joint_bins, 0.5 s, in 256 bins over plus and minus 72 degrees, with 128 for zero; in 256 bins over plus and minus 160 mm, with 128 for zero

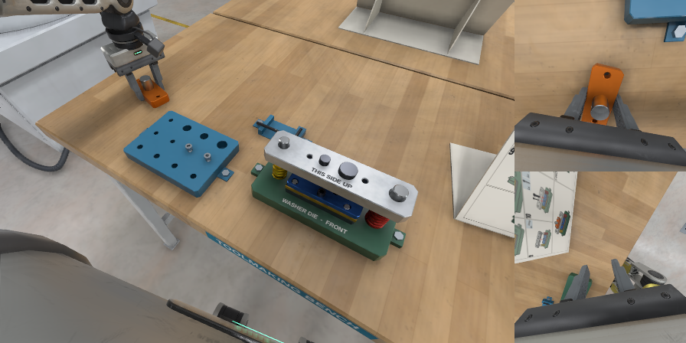R joints 135 80 -107 132 -66 105 119, 280 -300 217, 1 0 -100, -91 -42 -1, 41. L joints 99 54 -123 61 108 -70 66, 513 458 14, 0 0 -100, -89 45 0, 45. Torso joints 402. Base. Head 20 54. Camera 108 25 405, 55 20 -81, 34 -94 0

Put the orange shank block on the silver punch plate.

128 129 128 128 128 128 128 94 133 130 129 131 126 124 130 84 128 128 128 128 128 128
